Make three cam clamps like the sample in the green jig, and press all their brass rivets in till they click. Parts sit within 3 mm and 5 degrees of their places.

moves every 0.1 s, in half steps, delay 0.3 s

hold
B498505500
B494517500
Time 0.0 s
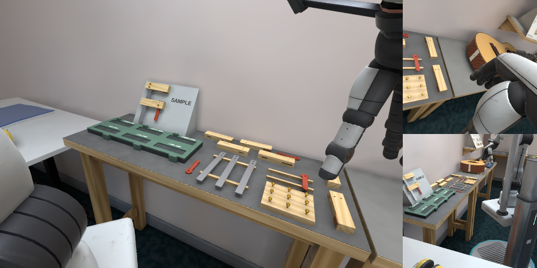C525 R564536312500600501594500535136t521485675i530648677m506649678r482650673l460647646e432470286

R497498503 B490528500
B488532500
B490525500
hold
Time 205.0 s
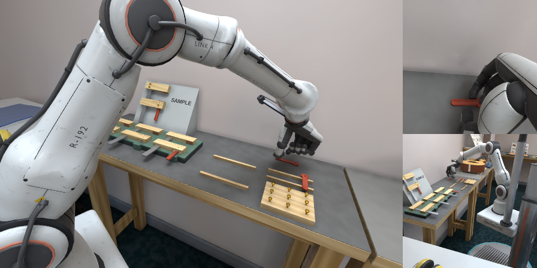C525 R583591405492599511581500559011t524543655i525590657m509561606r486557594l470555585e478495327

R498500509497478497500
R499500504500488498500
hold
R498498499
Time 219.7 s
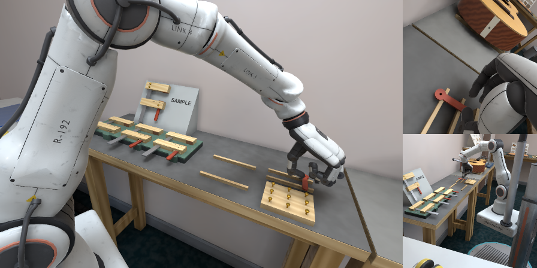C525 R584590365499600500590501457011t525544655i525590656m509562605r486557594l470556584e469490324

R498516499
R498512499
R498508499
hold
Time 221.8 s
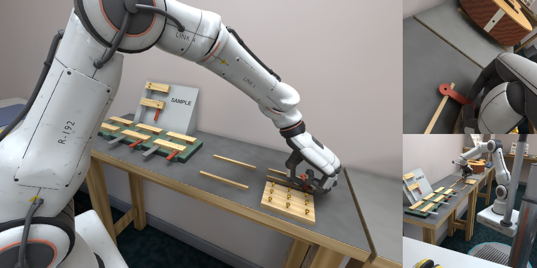C525 R584596365499600500590501456000t525550655i526581656m509562602r486557590l469556582e471491325

R496490499
R494480501t501508497i501493497m500501497r499501497l500500498
R483460504
R469442508t501509496i501492496m500501497r499501497l500500498
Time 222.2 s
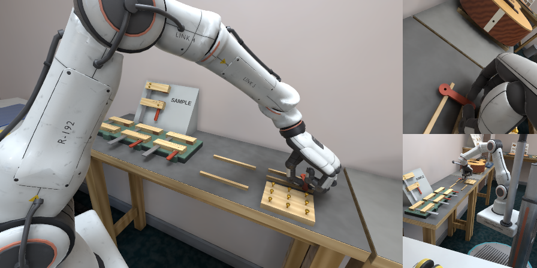C525 R584596365499600500590501456000t525550655i526581656m509562597r486558587l470557578e471491325

R454424514t501510495i502490495r500501497l500501498
R439414520
R421418524t501511495i502489495m500500498r500501498l501501498
R406434528499500502500
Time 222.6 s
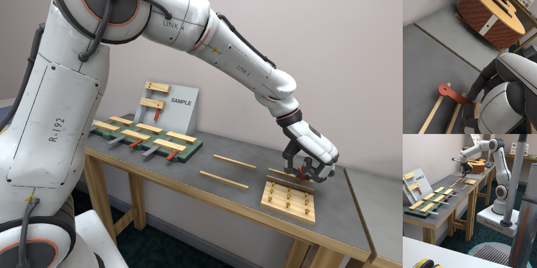C525 R578584367500600501590500456001t525550655i526581657m509563593r486559583l469558575e464487322

R391452534t501513494i501489494m500501497r500501498
R385470535499500504500
R377486537m500501498r500501498l500501499
R370496541497500505500
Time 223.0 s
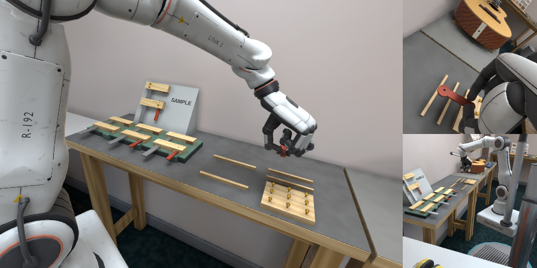C525 R561570373501600500590500456001t525550655i526581657m509563592r486560581l469559574e453484318

R372500539
R370500539500500506500
R368500540
R372502541500500506500
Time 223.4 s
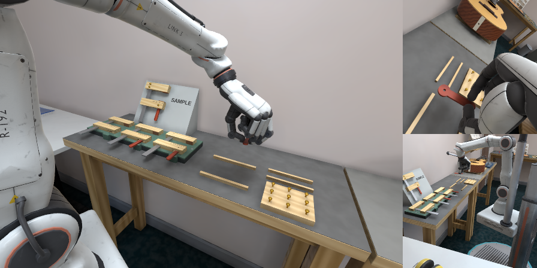C525 R534567381500600499590499455001t524550655i526581657m509564589r486561580l469560573e441481311

R368502542
R368500542
R370500539498500507500
R370500539
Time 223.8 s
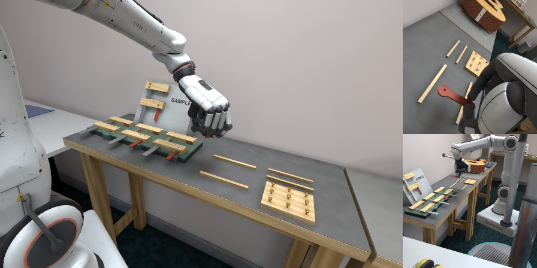C525 R501567391500600499589500455001t524550655i526581657m509564589r486561580l469560573e436481306

R372502541
R370502541500500506500
R372500541
R370500541500500506500
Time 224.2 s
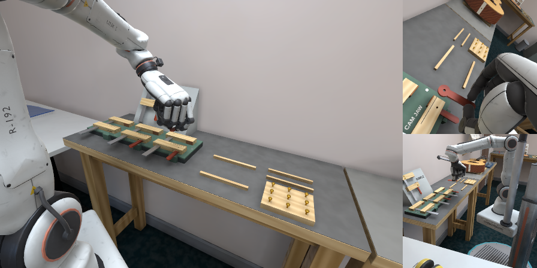C525 R476567398499600498589500455001t524550655i526581657m509564589r486561580l469560573e435481308

R370500539
R370502539
R374508540500500506500
R380518539
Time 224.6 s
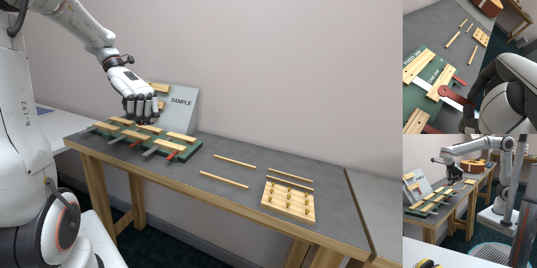C525 R444567408498600497589500455001t524550655i526581657m509564589r486561580l469560573e432482321

R383532536500500506500
R390546532
R410560527
R431568522
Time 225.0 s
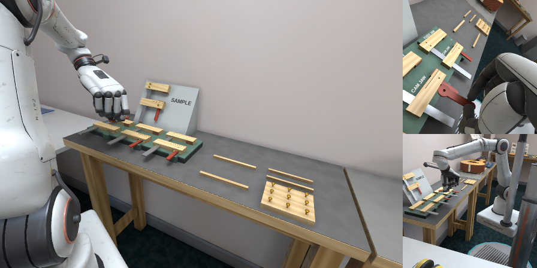C525 R420570415497600496589501454001t524550655i526581657m509564589r486561580l469560573e426485331

R456560513
R471550507
R486532503
R496518501
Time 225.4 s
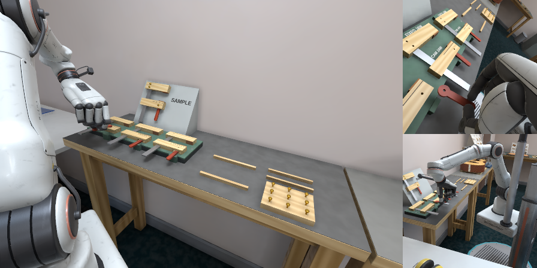C525 R402583421497600495589500454001t524550655i526581657m509564589r486561580l469560573e416492343

R502508500
R502502500
hold
hold
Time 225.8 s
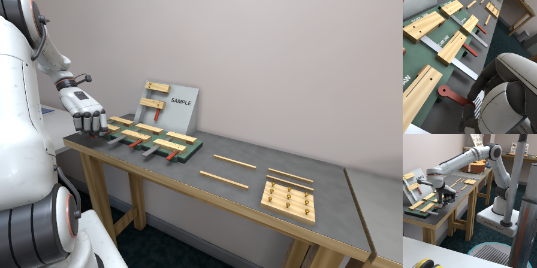C525 R399590422496600496589502455001t524550655i526581657m509564589r486561580l469560573e414494346

hold
hold
hold
R504500499
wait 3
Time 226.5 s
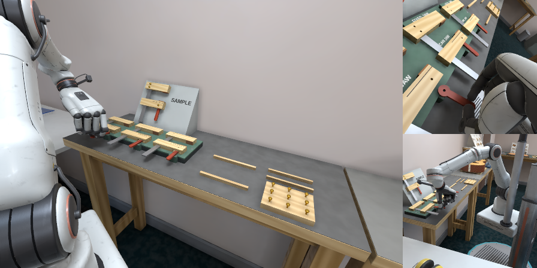C525 R399590422495600496589502455001t524550655i526581657m509564589r486561580l469560573e414494346

R501500498502500500500
R500504500507500496500
R500506500509500496500
R502506501507500496500
R505504503506500499500
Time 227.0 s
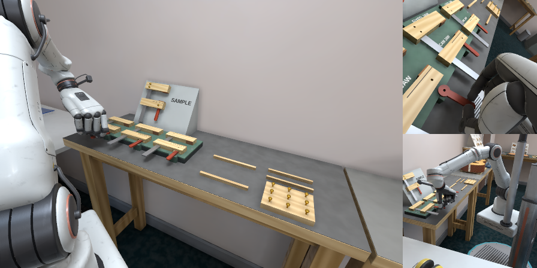C525 R400591422496600497589502455001t524550655i526581657m509564589r486561580l469560573e414494346

R503502505
R503500505
R505500505
R505498505
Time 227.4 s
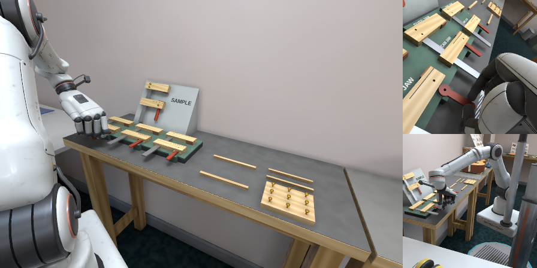C525 R400592423498600502589503455001t524550655i526581657m509564589r486561580l469560573e414493344

R506498507
R506498509
R506498509
R506498507
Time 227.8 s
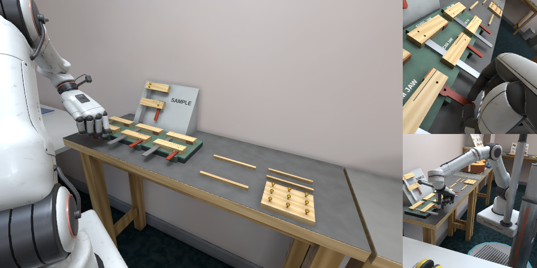C525 R401592425498600502589503455001t524550655i526581657m509564589r486561580l469560573e414494345

R506498507
R506498509
R504498509
R504500509
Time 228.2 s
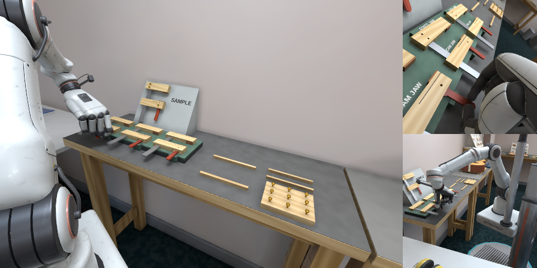C525 R402592427498600502589503455001t524550655i526581657m509564589r486561580l469560573e414495347

R506498507
R505498505
hold
R501498498
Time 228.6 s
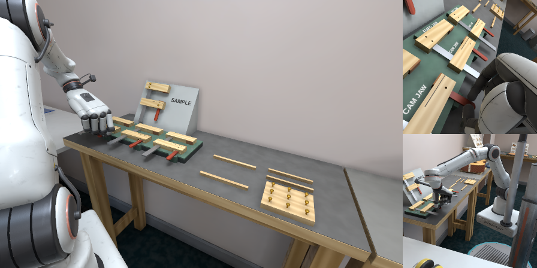C525 R403592429498600502589503455001t524550655i526581657m509564589r486561580l469560573e414495348

hold
hold
R500500500
hold
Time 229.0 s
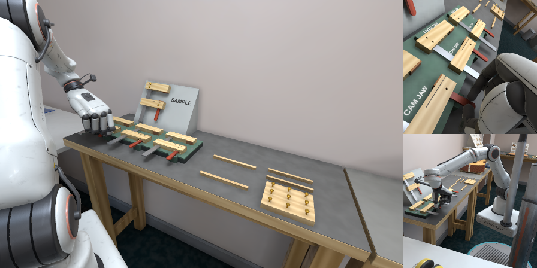C525 R403592429498600502589503455001t524550655i526581657m509564589r486561580l469560573e414495348

hold
Rt501511495
Rt501505498i501495498
Rt500499500i500501500
hold
Rt500498500i500502500
Rt500496500i499505500m500499503r500499502l500499502
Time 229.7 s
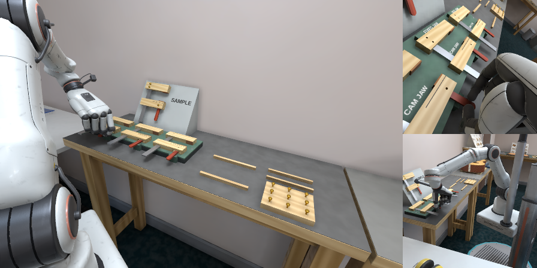C525 R403592429498600502589503455001t524550655i526581657m509564589r486561580l469560573e414496348

Rt500494500i499508500m500499508l501497504
Rt500496499m500499508r500497509l501497508
Rm500500509r500498506l501498504
Rm500499508l500499503
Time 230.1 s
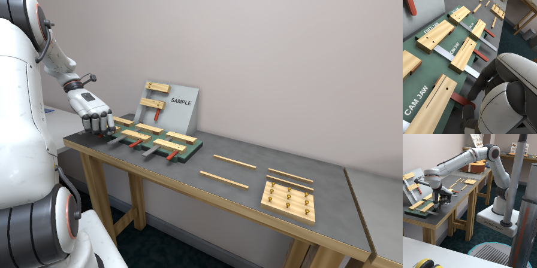C525 R403592429498600502589503455004t524548655i526583657m509564590r486560580l469560573e414496348

Ri500499499m500498506r500500503l500500502
R501494498m500499504l500501504
R502488500r500500503l501500502
R509480496r500500503l501500502
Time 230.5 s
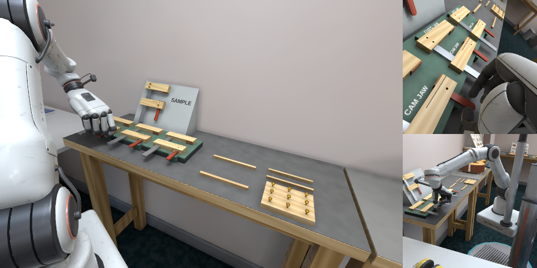C525 R403592429498600502589503455011t524544654i525590657m509563601r486558587l469556579e414496348

R522474490500496500500r500500503l501499502
R545472480500492500500r500500503
R563476472500490498500t500501500i500499500
R585482462500486498500t500505500i500495500
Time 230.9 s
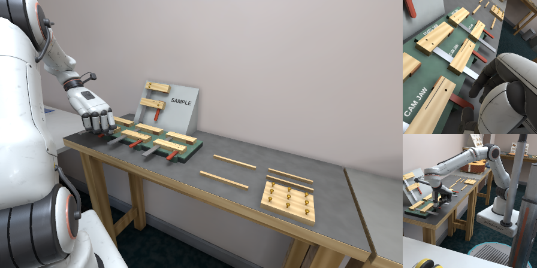C525 R404590429498600502589503455010t524544654i525589656m509561605r486557591l469556582e415495348

R604488453497484497500
R617494448497482497500
R623498446499480496500t500499500i500499500
R624498444499480494500t501501499i501497499m500500499r500500498l500500499
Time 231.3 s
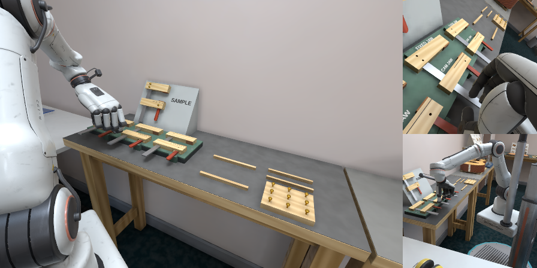C525 R417585424498600502593503462008t524545654i525588656m509561605r486557594l470556584e422488337

R624498442499480494500t500501500i500499500m500500501r499500500l500500501
R622498444499480494500t500502499i500497499m499500500l501500500
R622498444499482494500t500499501i500500501m500501501r500500501l501500501
R622498444500482492500t500501500i500498500
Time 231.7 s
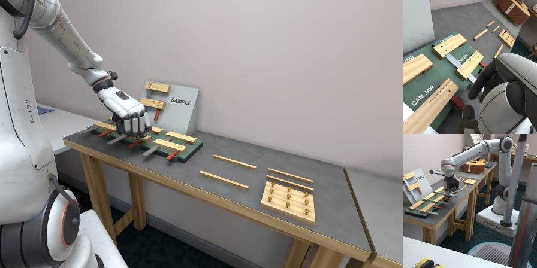C525 R444584412498600501597502477004t524548654i525585657m509561605r486557593l470556584e431482320

R626498443500480492500t500500501i500501501
R622496444500480492500
R624498444500480492500i500501500
R624498442500482494500
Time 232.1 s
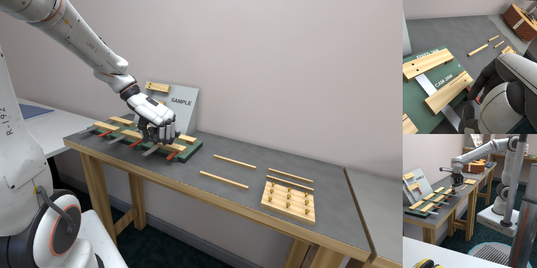C525 R471584401500600501600500492002t524549654i526583657m509562605r486557594l470556585e435480302

R622498444500482494500
R622498444500482492500
R620498445500482492500
R620498445500482492500
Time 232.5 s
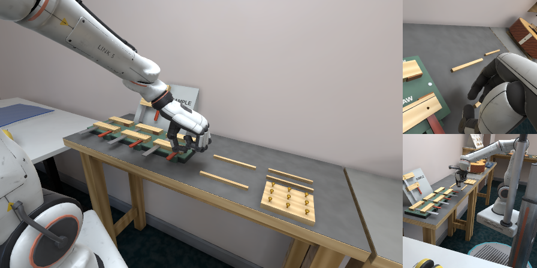C525 R498584389501600501600499508002t524549655i526584657m509562605r486557594l470556585e430481291

R622498444502480491500
R615498448502482491500
R600500454500486492500
R589500459500488494500
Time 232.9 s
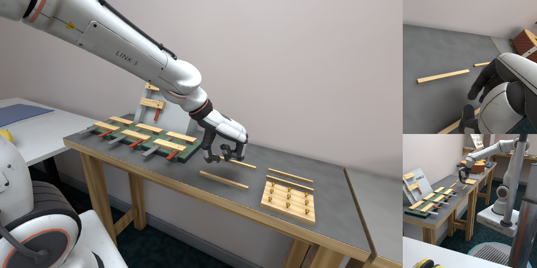C525 R524585378503600501597497523002t524549655i526584657m509562605r486557594l470556585e426481294

R583502460500488494500
R578502464500490494500
R557502473501492496500
R536502480501496496500
